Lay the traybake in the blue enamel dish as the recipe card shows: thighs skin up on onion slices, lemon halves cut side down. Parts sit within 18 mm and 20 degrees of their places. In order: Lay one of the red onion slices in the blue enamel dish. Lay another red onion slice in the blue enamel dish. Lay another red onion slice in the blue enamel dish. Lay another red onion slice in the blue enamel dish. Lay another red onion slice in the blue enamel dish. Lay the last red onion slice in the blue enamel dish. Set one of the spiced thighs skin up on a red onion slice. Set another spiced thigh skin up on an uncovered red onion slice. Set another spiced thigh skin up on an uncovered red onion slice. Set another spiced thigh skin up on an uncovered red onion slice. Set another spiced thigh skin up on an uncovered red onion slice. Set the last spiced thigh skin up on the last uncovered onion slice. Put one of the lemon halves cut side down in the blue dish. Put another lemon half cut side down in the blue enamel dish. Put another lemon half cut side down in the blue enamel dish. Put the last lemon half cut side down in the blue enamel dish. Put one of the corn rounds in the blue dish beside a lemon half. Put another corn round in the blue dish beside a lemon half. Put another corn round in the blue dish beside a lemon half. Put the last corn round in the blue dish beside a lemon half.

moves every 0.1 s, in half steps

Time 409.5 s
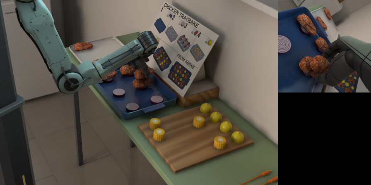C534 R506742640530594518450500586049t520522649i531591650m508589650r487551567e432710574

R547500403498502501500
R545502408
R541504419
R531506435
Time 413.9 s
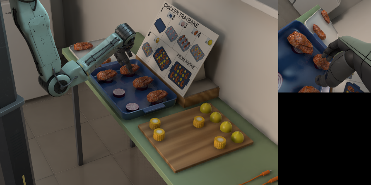C534 R484742658531594512460501591060t519516649i531596650m508595650r487549580e419712574

R434500584503506500500
R434500584503504500500
R434500584503504500500
R435500585503504500500
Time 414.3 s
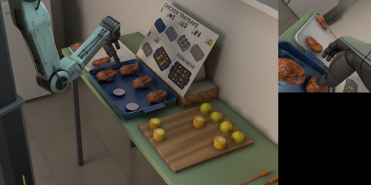C534 R469742676532594511464501593060t519516649i531596650m508595650r487549580e417712578

R437500584503504500500
R436500582503504500500
R434500584503504500500
R434500584503504500500
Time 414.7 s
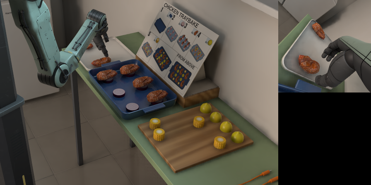C534 R455742694532594511467501594060t519516649i531596650m508595650r487549580e416711585

R434498584503504500500
R434500584500506500500
R434502584500506500500
R435502585503504500500
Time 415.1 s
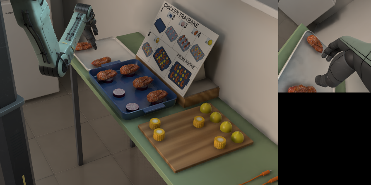C534 R440742713533594509471501596060t519516649i531596650m508595650r487549580e415708597

R435504585503504500500
R439508580503504500500
R444514570503504500500
R457520554
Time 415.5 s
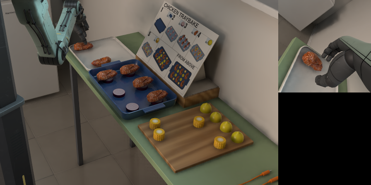C534 R427744729533594508475501597060t519517649i531596650m508595650r487549580e411702611

R471522537
R487514519
hold
R503500500
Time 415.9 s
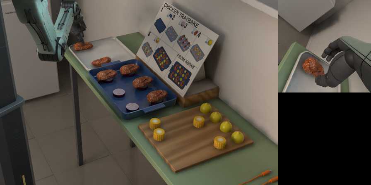C534 R424747733533594509474500597060t519517649i531596650m508595650r487549580e410700614

R503500500500502500500
hold
R500500500500500500500
R500504500t500499500i500501500m500502500
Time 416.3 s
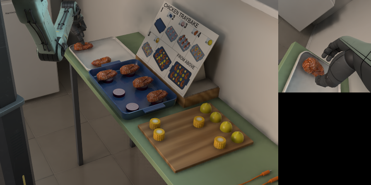C534 R425747733533594508475500597060t519516649i531596650m508596650r487549580e410700614

R500518500t500498500i500502500m500503500
R500534500
R500538500
R500528500t500499500i500501500
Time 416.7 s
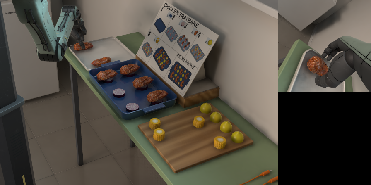C534 R425754733533594508475500597064t519515649i531597650m508598650r487549580e410700614

R501514494
R503504487
R504500486
R504500489
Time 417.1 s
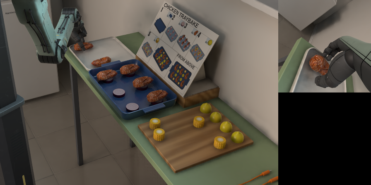C534 R425755731533594509475500597065t519514649i531599650m508598650r487549580e410701612

R502502493
R500506497
R500508500i500499500
R502512499
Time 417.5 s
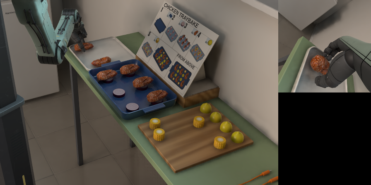C534 R425756730533594508475500597065t519514649i531599650m508598650r487549580e410702611

R500510500
R500508500
Ri500499500
hold
hold
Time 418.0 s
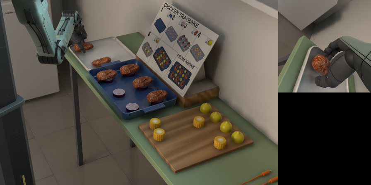C534 R425758730533594508475500597065t519514649i531598650m508598650r487549580e410702611

Rt500503500i500496500m500496500
Rt500507500i500493500m500493500
Rt500510500i500501500m500490500
Rt500511500i500503500m500489500
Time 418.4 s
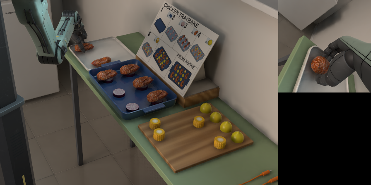C534 R425758730533594508475500597054t519521649i531595650m508592651r487549580e410702611

Rt500501500i500498500m500499499
Rt501505499i500493500m500497498r500500497
Rt501510498i499490499m500495497r500500496
Rt501511498
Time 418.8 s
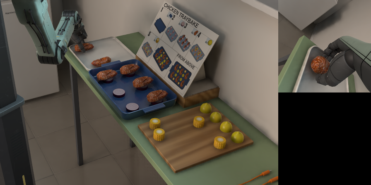C534 R425758730533594508475500597051t520521649i530591650m508591649r487549576e410702611

R500486497t501513498i500493499m500493499r500500497
R502462493r500500497
R512446477t500512498r500500497
R526442450500496500500r500500497
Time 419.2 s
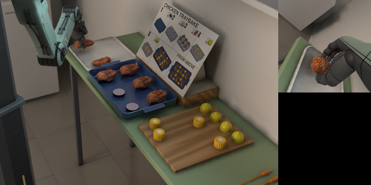C534 R427749726533594509475500597050t520522649i531591650m509591650r487549573e410703609

R536450428500494500500r500501497
R543464414500494500500
R545480410497494500500r500501497
R545492408497494500500
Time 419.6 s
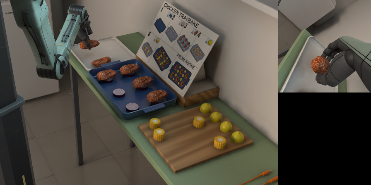C534 R436742708532594511470499595050t520521648i531591650m509591650r487550569e412709595

R547498409497494500500
R548500408497494500500r500502499
R547500406498494501500
R547502406498494501500
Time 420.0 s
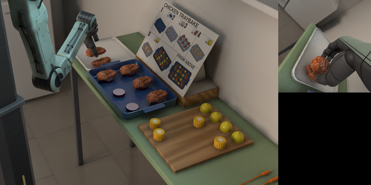C534 R446742687531594513465499594050t520521648i531591650m509591650r487552568e412713580

R547502406499494498500
R545502408499494498500
R547500409497494500500
R548500408497494500500
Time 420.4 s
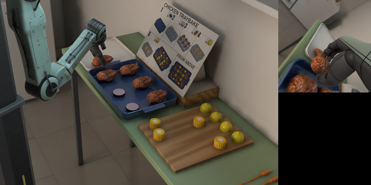C534 R456742667531594515460499592050t520521648i531591650m509591650r487552568e408714568

R547502406497494500500
R547502406497494500500
R547502409497494500500
R545502408497494500500
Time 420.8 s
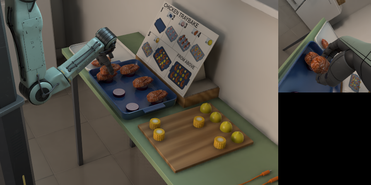C534 R466742647530594516455499589050t520521648i531591650m509591650r487552568e404714562

R545502410497494497500
R543504417497494497500
R536506431497496500500
R528508446497496500500
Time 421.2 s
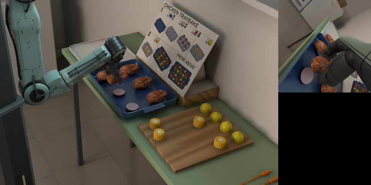C534 R475743630530594518451499587050t520521648i531591650m509591650r487552568e402714562

R517508465
hold
hold
R500500500
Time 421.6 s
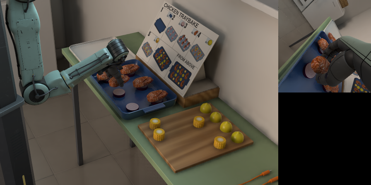C534 R476744627530594517451500587050t520521648i531591650m509591650r487552568e402714562

hold
hold
R502522499
R502542499
R499544498
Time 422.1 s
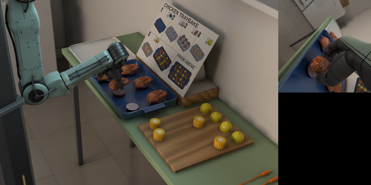C534 R477749627530594517451500587050t520521648i531591650m509591650r487552568e401714562

R499532498
R500518500
hold
hold
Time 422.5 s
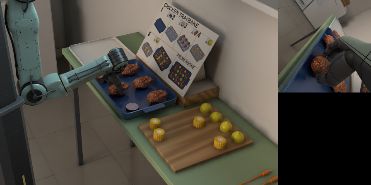C534 R477753627530594517451500587050t520521648i531591650m509591650r487552568e400714561

hold
R500500500t500506499i499497500m500497499
R500502500t501500500i500499500m500499500
R500502500t500499500i500501500m500501500
hold
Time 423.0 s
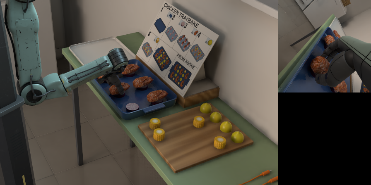C534 R477754627530594517451500587053t520520649i531592650m509591650r487552568e400714561

Rt499500500i500501500m500502500
R500496500t500499500i500501500
R500474500t500497500i500503500m500503500
R498450507m500503500r500500501
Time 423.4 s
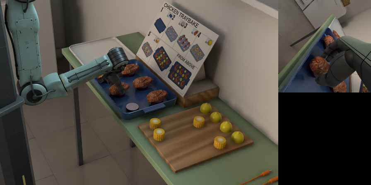C534 R477751627530594517451500587056t520519649i531593650m509593650r487552568e401714562

R486450540r500498505
R473462577500502503500r500497508
R466476596r500497508
R466486603499502506500r500499506
